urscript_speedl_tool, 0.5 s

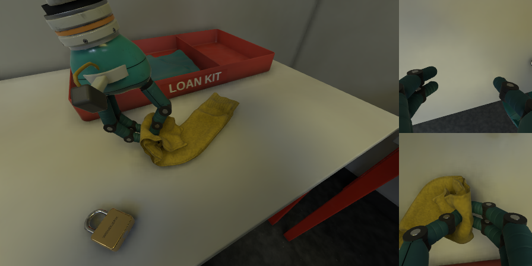R -90 198 204, 17 99 4, -97 17 -14, 3, tips 0 -10 143, 12 11 145, -12 10 145. L -371 59 20, -2 98 18, 99 -1 15, 78, tips 0 48 146, 12 -47 147, -12 -47 147. Base. Head -40 45. Camera 1046, 0 71 71, 100 0 0

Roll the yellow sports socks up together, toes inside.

speedl(in_tool([0.003, -0.034, -0.030, -0.55, 0.01, -0.11]), a=5) # right
rq_move(255) # right
set_thumb([0.000, 0.000, 0.000]) # right
set_index([0.000, 0.000, 0.000]) # right
set_middle([0.000, 0.000, 0.000]) # right
speedl(in_tool([0.000, 0.000, 0.000, 0.00, 0.00, 0.00]), a=5) # left
rq_move(96) # left
set_thumb([0.000, 0.000, 0.000]) # left
set_index([0.000, 0.000, 0.000]) # left
set_middle([0.000, 0.000, 0.000]) # left
set_base([0.000, 0.000, 0.000])
set_head([0.00, 0.00])
